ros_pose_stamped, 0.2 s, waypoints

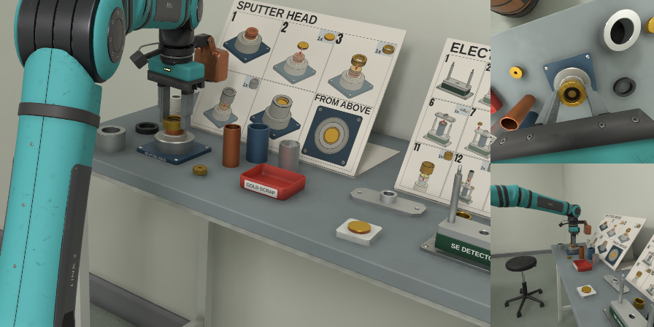R 694 471 68, 0 0 -100, -12 99 0, 47. Camera -289 -718 600, 66 66 -37, 72 -69 5
pose: {position: {x: 0.6945, y: 0.4708, z: 0.0683}, orientation: {x: -0.062, y: 0.998, z: 0.001, w: 0.002}}
gripper: {position: 0.0469}

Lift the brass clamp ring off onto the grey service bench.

pose: {position: {x: 0.6938, y: 0.4702, z: 0.0676}, orientation: {x: -0.343, y: 0.939, z: 0.001, w: 0.001}}
gripper: {position: 0.0370}
